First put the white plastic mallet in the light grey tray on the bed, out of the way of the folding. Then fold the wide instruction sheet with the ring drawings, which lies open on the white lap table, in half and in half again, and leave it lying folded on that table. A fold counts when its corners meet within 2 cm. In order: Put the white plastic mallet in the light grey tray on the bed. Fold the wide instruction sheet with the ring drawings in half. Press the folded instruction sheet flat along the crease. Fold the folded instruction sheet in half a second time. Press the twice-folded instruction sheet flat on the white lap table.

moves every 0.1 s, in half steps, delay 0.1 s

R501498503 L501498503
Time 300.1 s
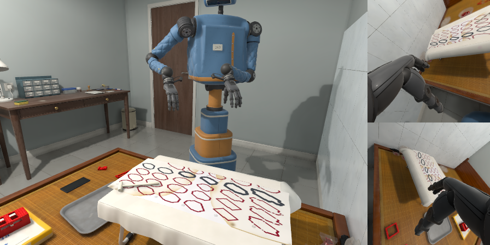C516 R485562547500600500526500403096t517487622i529606624m506607625r482607621e442493635 L568556544500600500474500597096t517513622i529394623m506393625r482393621e617521624

Rm500498500
Rm500481499r501490501
Rm500456486r504458495
Ri500499500m500445464r505437468
Rm500458457r504448448
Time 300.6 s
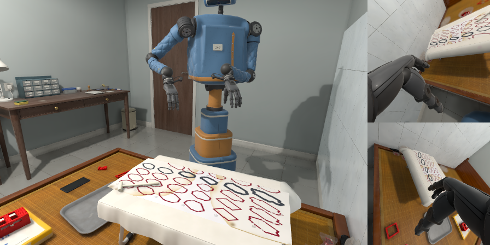C516 R485562547500600500526500403086t517487622i529606624m506574618r485578620e442493635 L568556544500600500474500597096t517513622i529394623m506393625r482393621e617521624

Rm500481469r501476454
Rr500496476
Rm500498493r500500492
Ri500499501m500500495 Lr500501500
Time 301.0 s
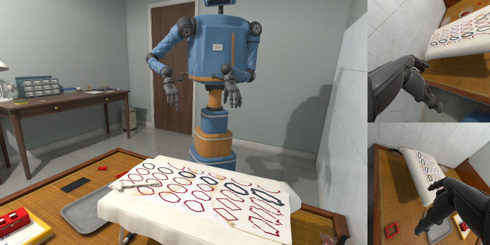C516 R485562547500600500526500403071t517487622i529605624m506544579r487540569e442493635 L568556544500600500474500597096t517513622i529394623m506393625r482393621e617521624

R499486493t500506502i499489502 L508486497t500495502i499506501m500506500r501506500e509498489
R495472476500504500500t500511502i498484500 L517468485500502500500t500489502i499511501m500512500r501512500e526492469
R488456456500506500500t500512501 L527448472500506500500i499511501m500512500r501512500e532486459
R483442441500508500500t500511499i499490492 L537430463500506500500t500489500i499512500m500512500r501512500e526484457
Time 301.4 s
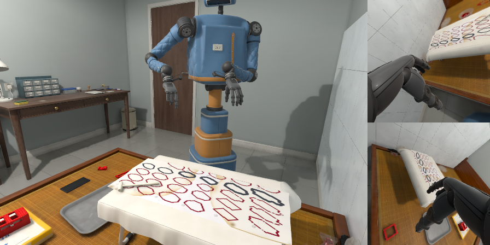C516 R483557541500600500523500403053t517497624i527590624m506544575r487540567e440492630 L571550541500600500476500597083t517503624i528405625m506404625r483404621e622519618

R481432431500508500500t500510494i499489486 L542418457500506500500t500490500i499512500m500512500r501512500e523482455
R480426429500510500500t500512487i499489486 L544416455500508500500t500490500i499511500m500512500r501512500e521478450
R480424429499510502500t500512485i499490491 L544414455500508500500t500489500i499511500m500512500r501512500e521474448
R480424429499510502500t500510489i499491497 L544412455500508500500t500490500i499512500m500512500r501512500
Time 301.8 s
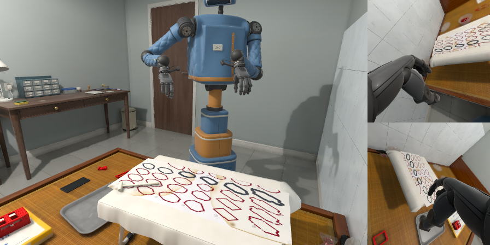C516 R479544527500600500517500401033t517510615i527577610m506544575r487540567e436490620 L579534532500600500481500598060t517493624i527417625m506416625r484417621e625516610

R478426426500510500500t500510495i500496500 L545410454500508500500t500491500i499512500m500512500r501512500e522462442
R478426426498510499500t500502500i500498500 L545412454500508500500t500491500i499512500m500512500r501512500e543448431
R478426428498510499500t500507498i499491497m500500498r500501498 L545412454500506500500t500490500m500511500r501511500e565432425
R480426429500510500500t500503500i500499500m500499500r500501500 L547412454500506500500t500490500i499506500m500505500r500505500e570420429
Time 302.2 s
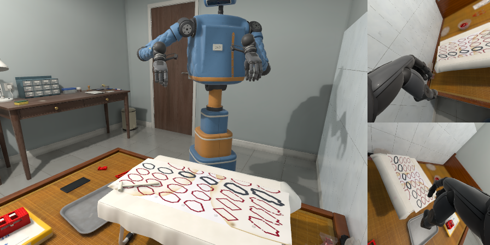C516 R474528510500600500510500400021t517519608i526571609m506544575r487540567e433486604 L589515521500600500487500599034t517482624i525432625m506431625r486432621e632507597

R478424426499510502500t500501499i500499500 L546412456499508502500t500489500i500504500m500504500r500503500e569410438
R478424426499510502500t501505499i500497499m500500499r500500499 L544412455499508502500t500492498i499507498m500504499e565404447
R478424428498510499500t500501500i500502500m500501500r500499500 L544412455500508500500t500498500i500502500m500502500e558398453
R478424428498510499500 L546412456500506500500t500497499i500502499r500501500e548400461
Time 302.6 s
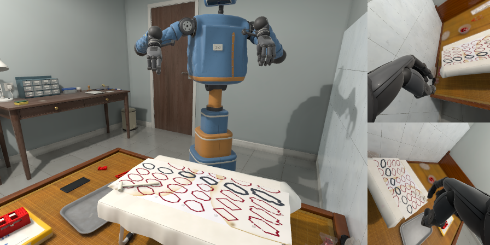C516 R468510491500600500501500400013t518525607i526566607m506544574r487540566e434477584 L600494508500600500494500600015t517470623i525439624m506438624r486436621e650481580

R480424429498510499500m500500501r500500501 L547412454499506502500t501488497i500505499m500503499e529416471
R480424427497510501500i500501501 L545410454499508502500t500499500i500499500m500499500
R480424427497508501500 L544412455500508500500m500499500
R480422427498508499500t500499500 L544412455498508499500e504422480
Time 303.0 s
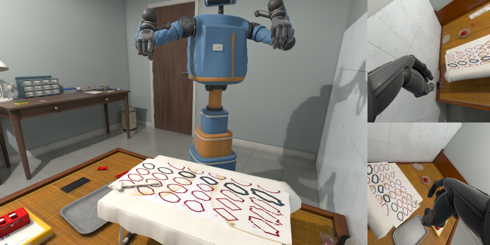C516 R462494474500600500493500400016t517524607i526570609m506544575r487540567e441473568 L609474497500600501499499600012t517467623i525439624m506438624r486437621e654464574

R480422427497510501500 L544412455498508499500e504416484
R480422427497510501500 L548412457500506500500e492416484
R480424429497510501500 L545414458499506502500
R481426431497510501500 L543416459497508501500
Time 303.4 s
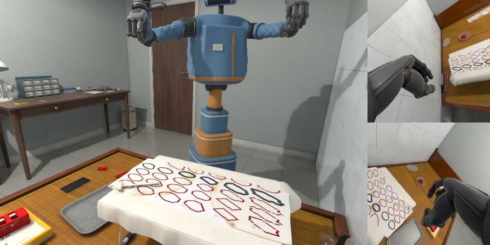C516 R458480459501600501487501401017t517523607i526569609m506544575r487540567e450466555 L618457488500600501504499600015t517469623i525438624m506437624r486437621e654450571

R483436441497508501500 L535430467498506499500
R488450456497506501500 L528446475498504499500
R493468475 L519466486
R499484493 L507484499
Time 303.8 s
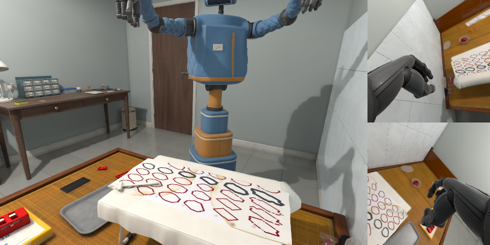C516 R454468447501600501482501402017t517523607i526569609m506544575r487540567e463451543 L625444480499600500509500600015t517469623i525438624m506437624r486437621e647435569

R501494503499502502500
hold
L503500503500500500500
hold
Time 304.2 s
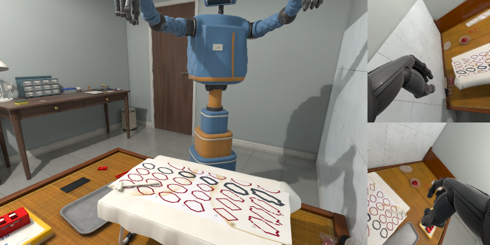C516 R453467446500600501481501402017t517523607i526569609m506544575r487540567e465448541 L625443479500600500509500600015t517469623i525438624m506437624r486437621e646433569

R502496505
R503494508
R504494510
hold
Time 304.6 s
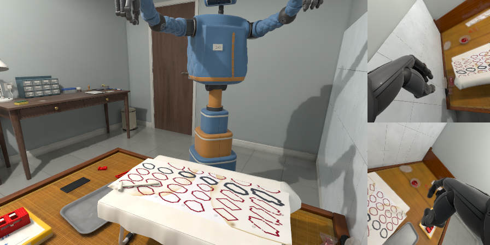C516 R454467446500600500481500402017t517523607i526569609m506544575r487540567e464448542 L625443479500600500509500600015t517469623i525438624m506437624r486437621e646433569

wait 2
R503498503 L502500505
R503502503e507506499 L502504505e494506498
R502510505e506514496 L502512505e495514496
R502518505e508522497 L502520505e492522494
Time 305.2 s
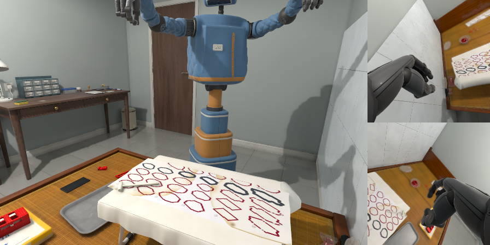C516 R454468447500600500481500402017t517523607i526569609m506544575r487540567e464449542 L625444479500600500509500600015t517469623i525438624m506437624r486437621e646433569

R503522503e509528495 L500522504e492530494
R502530505e507536494 L500532504e494538493
R502534505e506540496 L503536503e494540493
R503538503e504544495 L502540505e496544494
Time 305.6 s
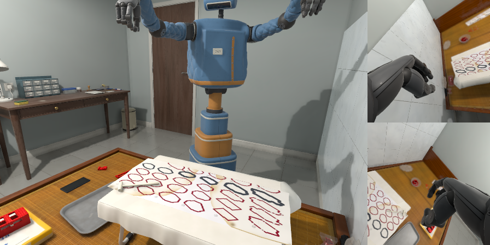C516 R454474447500600500481500402017t517523607i526569609m506544575r487540567e464457541 L625450479500600500509500600015t517469623i525438624m506437624r486437621e646441568

R503546503e504550495 L502546505e498552495
R500552504e502556496 L503552503e499556493
R500546504e502552494 L501548503e499552493
R502540505e504548495 L500542504e499548493
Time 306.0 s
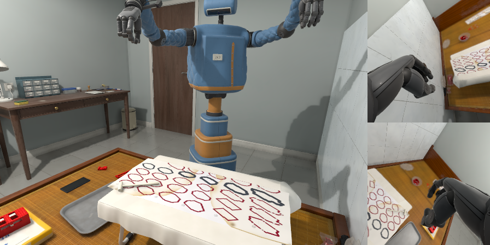C516 R454485447500600500481500402017t517523607i526569609m506544575r487540567e464468541 L625461479500600500509500600015t517469623i525438624m506437624r486437621e646453567

R502538505e504544495 L502538505e499544493
R502534505e502540494 L502536505e497540492
R503532503e503540493 L502536505e497540492
R503536503e503544493 L500538504e499544493
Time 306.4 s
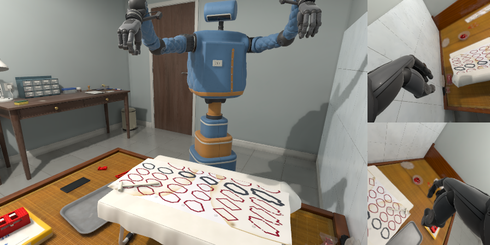C516 R454495447500600500481500402017t517523607i526569609m506544575r487540567e464479540 L625471479500600500509500600015t517469623i525438624m506437624r486437621e647464566

R501540503e503546493 L503540503500500500500e499546491
R501542503e503548493 L503542503e499546491
R503542503e503548493 L501542503e499548491
R502538505e502546494 L500538504e499546491
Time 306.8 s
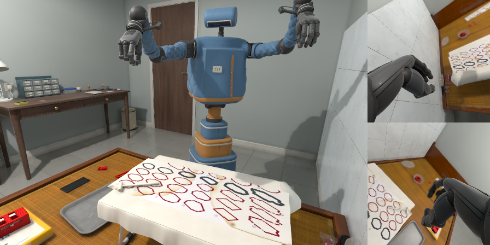C516 R454504446500600500481500402017t517523607i526569609m506544575r487540567e463490539 L625480479500600500509500600015t517469623i525438624m506437624r486437621e648475564

R502530505e500540494 L500534504e499540491
R500534504e501542492 L502536505e501542492
R501538503e503544493 L503538503e502544490
R503538503e501544492 L503538503e502544490
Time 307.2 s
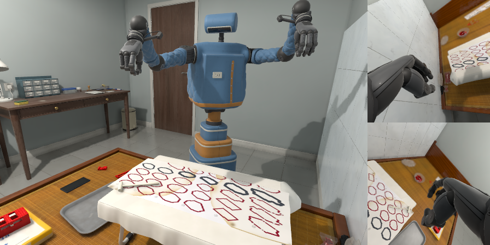C516 R454513447500600500481500402017t517523607i526569609m506544575r487540567e462501539 L625489479500600500509500600015t517469623i525438624m506437624r486437621e649486563

R503534503e501542492 L503536503e502544490
R503534503e501542492 L503536503e500544489
R501534503e501542492 L500536504e502542490
R500534504e501544492 L500536504e502542490
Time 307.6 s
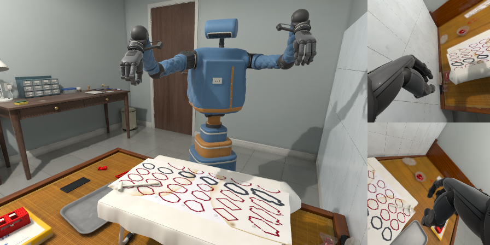C516 R454523446500600500481500402017t517523607i526569609m506544575r487540567e461514538 L625499479500600500509500600015t517469623i525438624m506437624r486437621e651499560

R502532505e502542490 L501532503e500540489
R503532503e502540490 L501532503e500540489
R501532503e501540492 L501534503e503542488
R500536504e499544491 L503538503e503546488
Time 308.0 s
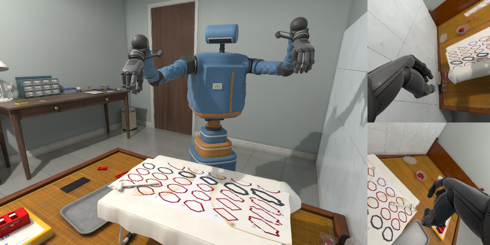C516 R454531446500600500481500402017t517523607i526569609m506544575r487540567e461524536 L625507479500600500509500600015t517469623i525438624m506437624r486437621e652509558

R501536503e499544491 L502538505502500501500e503546488
R501536503e502544490 L500538504e503546488
R503532503e502544490 L501534503e503544488
R502534505e499544491 L503534503e503546486
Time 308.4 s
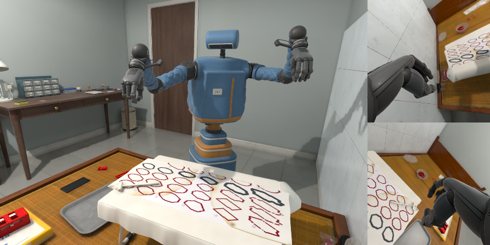C516 R454540446500600500481500402017t517523607i526569609m506544575r487540567e460534535 L625516479499600501509499600015t517469623i525438624m506437624r486437621e653520556

R500536504e499546491 L501536503e503548486
R501538503e500546489 L501538503e503550486
R503536503e500546489 L500536504e503548486
R503534503e500546489 L500536504e503548486
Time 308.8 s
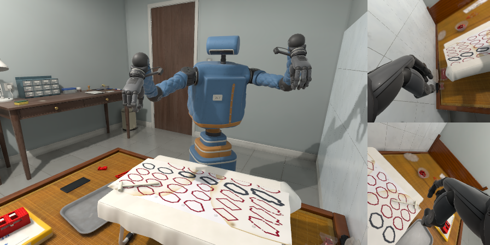C516 R454548446500600500481500402017t517523607i526569609m506544575r487540567e459542534 L625524479500600501509499600015t517469623i525438624m506437624r486437621e654528553

R500536504e500546489 L500536504e503550486
R500536504e500546489 L501538503e503550486
R501534503e500544489 L501534503e504548484
R501532503e500546489 L502534505e504548484
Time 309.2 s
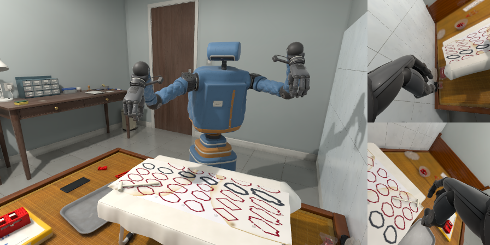C516 R454558446500600500481500402017t517523607i526569609m506544575r487540567e458556533 L625534479499600501509499600015t517469623i525438624m506437624r486437621e655542549

R500532504e500544489 L500532504e502548484
R502526505e500542489 L500528504498500499500e501542483
R500520504e501536487 L500520504e502536484
R500514504e502526490 L502514505e501526487
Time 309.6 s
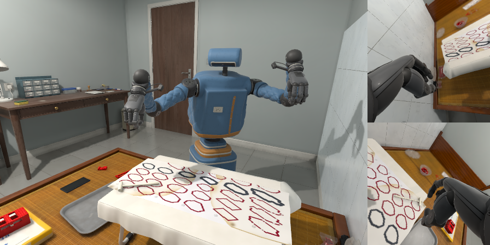C516 R454565447500600500481500402017t517523607i526569609m506544575r487540567e457565531 L625541479500600500509500600015t517469623i525438624m506437624r486437621e656551546

R500506504e502516494 L500508504e499516493
Le497508497
L500500504
hold
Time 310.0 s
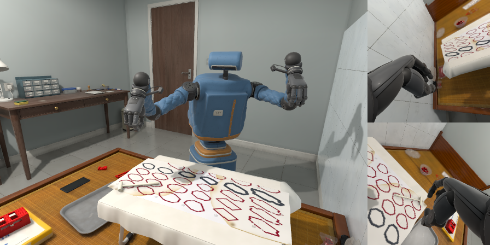C516 R454567447500600500481500402017t517523607i526569609m506544575r487540567e456567530 L625543480500600500509500600015t517469623i525438624m506437624r486437621e656553545

hold
R503500503
R503504503 L502506501
R502516501e504520495 L503518499e498524495
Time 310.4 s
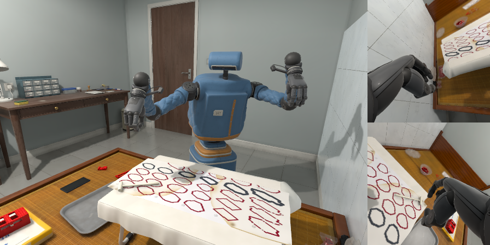C516 R454567447500600500481500402017t517523607i526569609m506544575r487540567e456567530 L625543480500600500509500600015t517469623i525438624m506437624r486437621e656553545

R503532499e504538491 L503534499e497542486
R503546497e502550490 L503546499502500501500e499554482
R502550501e499552493 L502550501e504558484
R500542504e499548493 L501542503e512548486
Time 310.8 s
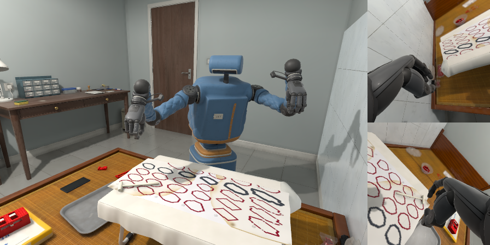C516 R454576446500600501481500402017t517523607i526569609m506544575r487540567e456575530 L625552479499600501509499600015t517469623i525438624m506437624r486437621e656562543

R500538504e499546491 L503540503e522540489
R501534503502500501500e500542489 L503534503e522534488
R501536503e498542488 L501538503e522536488
R501534503e497544490 L501536503e522534488
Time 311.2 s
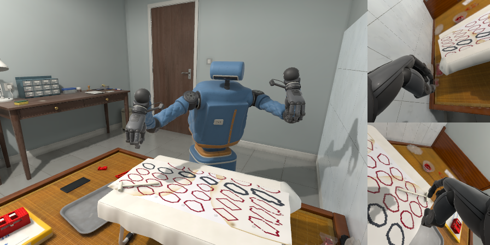C516 R454586446500600501481501402017t517523607i526569609m506544575r487540567e455586529 L625562479500600501509499600015t517469623i525438624m506437624r486437621e660572540

R501536503e497546492 L501536503e522534488
R500534504e497544492 L500534504e522532488
R500532504e497544492 L500532504e521532487
R500528504498500499500e497542492 L500530504e521530487
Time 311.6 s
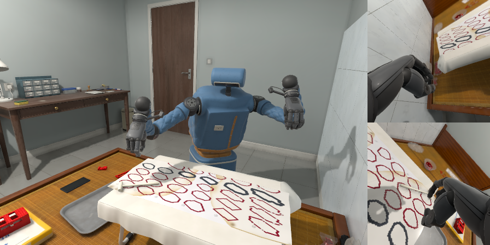C516 R454594446500600501481501402017t517523607i526569609m506544575r487540567e454596528 L625570479500600501508499600015t517469623i525438624m506437624r486437621e665579537

R500522504e495538491 L500524506e517526485
R500510506e495522491 Le512516487
R500496504e497506497 L500496506
R500492504 L500494506498500499500
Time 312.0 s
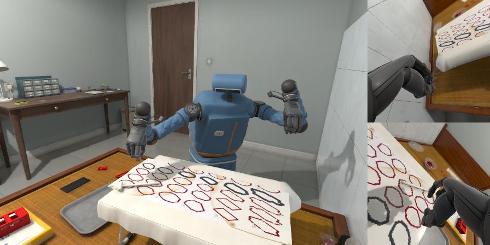C516 R454598447500600500481500402017t517523607i526569609m506544575r487540567e452603526 L625574479500600501509499600015t517469623i525438624m506437624r486437621e669584534

hold
R502502501500500500500
hold
R500500496t500505500i500495500
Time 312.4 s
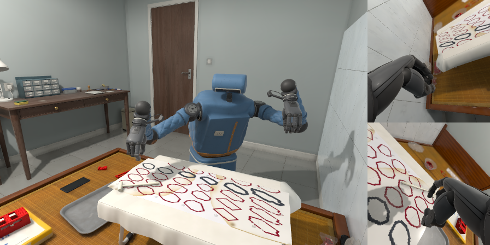C516 R454598447500600500481500402017t517523607i526569609m506544575r487540567e452603527 L625574480500600500509500600015t517469623i525438624m506437624r486437621e669584534

R495506481
R489514463
R483520446i500498500
R481524436t500499500
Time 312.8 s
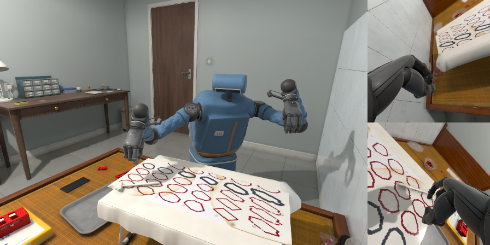C516 R451602439500600501481501402010t517528607i526565609m506544575r487540567e454601523 L625574480500600500509500600015t517469623i525438624m506437624r486437621e669584534

R482528434t500500499i500496498m500500499r500500499
R482532439t500499500i500499500m500500501r500499500
R485534448t500501500i500499500m500499500r500499500
R491534464t500501501i500502501m500500501r500500501
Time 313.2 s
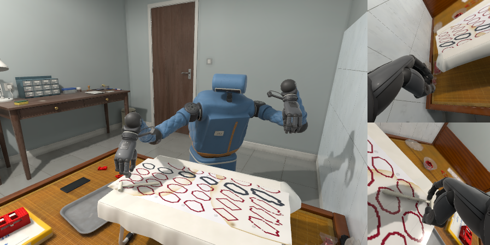C516 R447608426501600501481501402009t517527607i525562608m506544575r487540566e459598517 L625574480500600500509500600015t517469623i525438624m506437624r486437621e669584534

R495532481
R497530490
R499524497
R501516503
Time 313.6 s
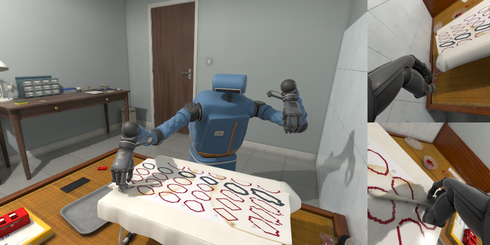C516 R446616421500600500481500402009t517528608i525564609m506544575r487540567e462599514 L625574480500600500509500600015t517469623i525438624m506437624r486437621e669584534

R501510503
R501504503
R501500503
hold
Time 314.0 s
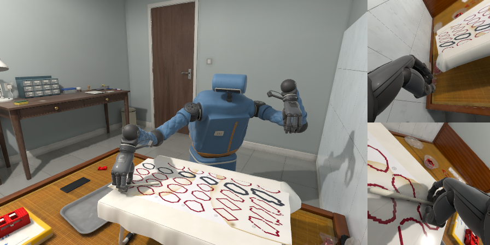C516 R446618421500600500481500402009t517528608i526564609m506544575r487540567e462601515 L625574480500600500509500600015t517469623i525438624m506437624r486437621e669584534

hold
Rt500502500i500498500
Rt500505500i500495500
hold
Ri500495500
Ri500495500
Rt500502500i500495500
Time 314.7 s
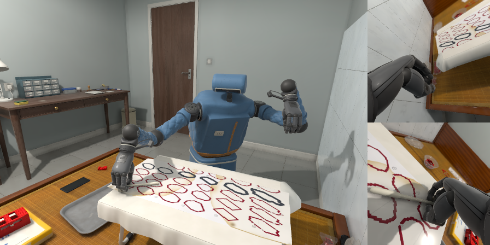C516 R446618421500600500481500402003t517532608i525559609m506544575r487540567e462600515 L625575480500600500509500600015t517469623i525438624m506437624r486437621e669584534

Rt500503500i500495500
Rt500504500i500495500
Rt500501499i500499499r500500499
Rt501504498i500496497m500500498r500500498
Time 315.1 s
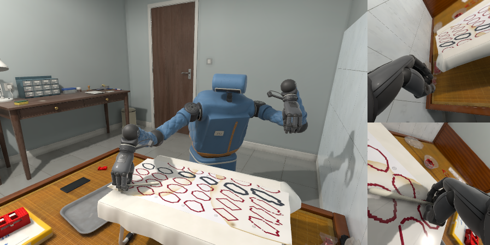C516 R446618421500600500481500402000t517533608i525554609m506544575r487540567e462600515 L625575480500600500509500600015t517469623i525438624m506437624r486437621e669584534

Rt501508497i499493496m500500497r500500497
Rt501509497i499492496r500500497
Rm500500497r500500497
Rm500500497r500500497
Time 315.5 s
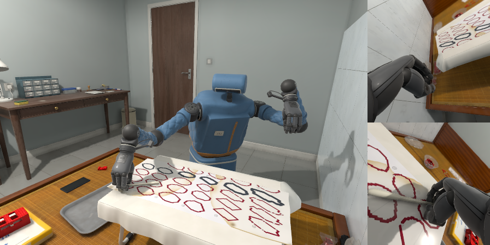C516 R446619421500600500481500402000t517535607i524553608m506544573r487540564e462601515 L625575480500600500509500600015t517469623i525438624m506437624r486437621e669584534

Rm500500497r500500497
Rm500500497r500500497
hold
R501496503m500500497r500501497
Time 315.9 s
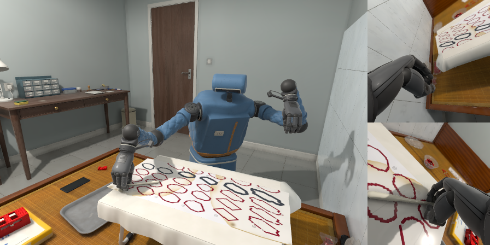C516 R446618421500600500481500402000t517535607i524553608m506544569r487540561e462601515 L625575480500600500509500600015t517469623i525438624m506437624r486437621e669584534

R501492503
R500484504m500500497r500501498
R494468510
R484456517m500500497r500501499
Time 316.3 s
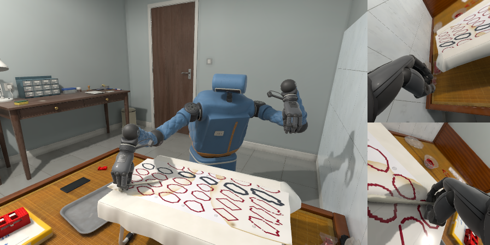C516 R445617422500600500481500402000t516535607i524553609m506544566r487541558e461599515 L625575480500600500509500600015t517469623i525438624m506437624r486437621e669584534

R472450527499502502500
R461446536
R449454546500502500500
R438470557500504500500
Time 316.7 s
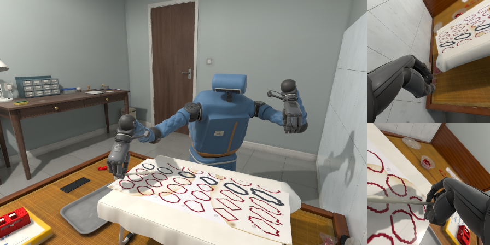C516 R439608427499600500480500402000t516535607i524553609m506544563r487542557e458596517 L625575480500600500509500600015t517469623i525438624m506437624r486437621e669584534

R430482564
R424490568500504500500
R422494569
R422496569501504498500
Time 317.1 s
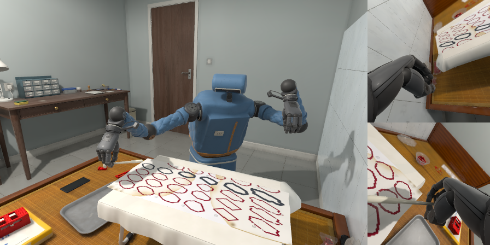C516 R422603442499600500477499403000t516535607i524553609m506544563r487542557e446595530 L625574480500600500509500600015t517469623i525438624m506437624r486437621e669584534

R424496570501504498500
R424498570500504500500
R427508567499504502500
R434522561500504500500
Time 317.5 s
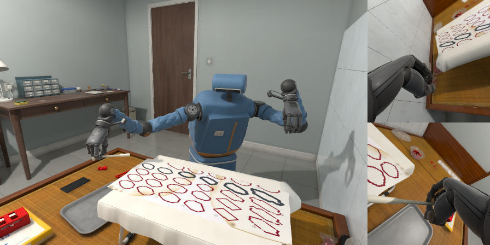C516 R406603455500600499475499403000t516535607i524553609m506544563r487542557e442594537 L625575480500600500509500600015t517469623i525438624m506437624r486437621e669584534

R441544554502504501500
R451564547
R458578539502502501500
R462584534
